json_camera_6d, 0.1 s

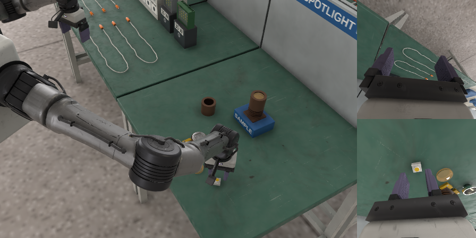R 132 177 1207, -1 68 73, -98 -15 13, 39. L -393 -328 1392, 0 69 73, -81 -43 40, 94. Base. Camera 1062, 0 -69 -73
{"right": {"position": [0.132, 0.177, 1.207], "rotation": [-0.199, 0.714, -0.672, -0.980, -0.149, 0.132], "gripper": 0.039}, "left": {"position": [-0.393, -0.328, 1.392], "rotation": [-0.582, 0.591, -0.559, -0.813, -0.426, 0.396], "gripper": 0.094}, "base": [0.000, 0.000, 0.000]}

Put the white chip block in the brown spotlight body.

{"right": {"position": [0.132, 0.184, 1.216], "rotation": [-0.195, 0.715, -0.672, -0.981, -0.143, 0.133], "gripper": 0.039}, "left": {"position": [-0.393, -0.328, 1.391], "rotation": [-0.582, 0.591, -0.559, -0.813, -0.426, 0.396], "gripper": 0.094}, "base": [0.000, 0.000, 0.000]}
